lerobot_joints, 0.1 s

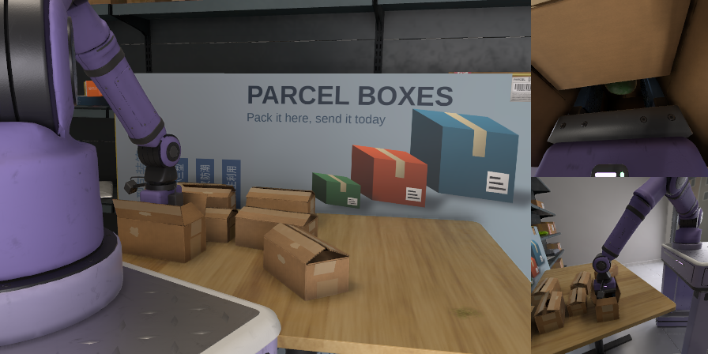R joints -54 67 -27 87 -136 -37 82, 780 324 792, 0 -1 -100, 98 21 0, 60. Camera 29 -481 1135, 81 56 -19, 57 -82 0
{"j1.pos": -53.7, "j2.pos": 67.5, "j3.pos": -27.4, "j4.pos": 87.0, "j5.pos": -135.6, "j6.pos": -37.1, "j7.pos": 82.0, "grip.pos": 64}

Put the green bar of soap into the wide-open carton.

{"j1.pos": -54.1, "j2.pos": 66.5, "j3.pos": -28.1, "j4.pos": 87.5, "j5.pos": -135.9, "j6.pos": -37.9, "j7.pos": 82.2, "grip.pos": 64}
